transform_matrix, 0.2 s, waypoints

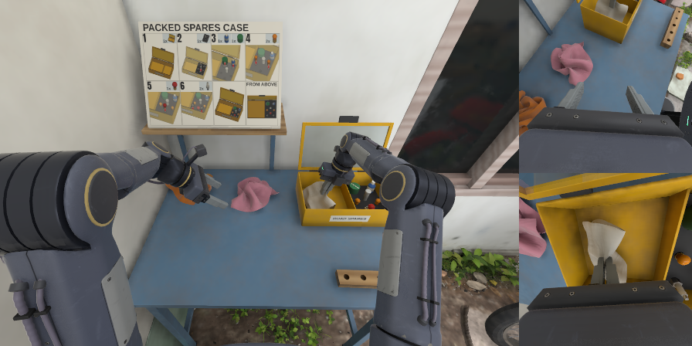R 640 -248 88, 1 24 -97, -1 -97 -24, 3. L 514 122 206, 22 -60 -77, -94 -35 0, 79. Base. Head 0 41. Camera 58 0 697, 75 0 -66, 0 -100 0
right matrix: 1.000 -0.010 0.005 0.640 -0.011 -0.971 0.240 -0.248 0.003 -0.240 -0.971 0.088; gripper: 0.003
left matrix: 0.269 -0.938 0.221 0.514 -0.720 -0.348 -0.601 0.122 0.640 0.002 -0.768 0.206; gripper: 0.079
base: 0.000 0.000 0.000
head: 0.001 0.722

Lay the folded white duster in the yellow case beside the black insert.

right matrix: 1.000 -0.012 0.006 0.640 -0.013 -0.971 0.240 -0.252 0.003 -0.240 -0.971 0.084; gripper: 0.000
left matrix: 0.269 -0.938 0.221 0.514 -0.719 -0.348 -0.601 0.122 0.641 0.002 -0.768 0.206
